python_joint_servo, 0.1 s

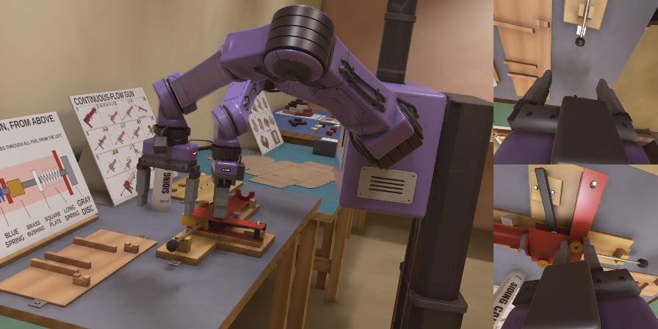R joints 102 25 70 115 -61 -86 -80, 382 -25 77, 0 0 -100, -22 97 0, 29. L joints 135 44 40 114 -43 -78 -29, 461 210 145, -1 -1 -100, -98 19 0, 87. Torso joints 769. Base. Camera 228 1367 492, 7 -98 -21, -99 -10 12
right.servo_j([1.783, 0.433, 1.223, 2.012, -1.069, -1.497, -1.398])
right.gripper.move(0.029)
left.servo_j([2.351, 0.772, 0.707, 1.982, -0.756, -1.357, -0.499])
left.gripper.move(0.087)
torso.move(0.769)
base.move(0.000, 0.000, 0.000)

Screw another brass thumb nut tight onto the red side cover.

right.servo_j([1.783, 0.431, 1.223, 2.013, -1.069, -1.495, -1.396])
right.gripper.move(0.019)
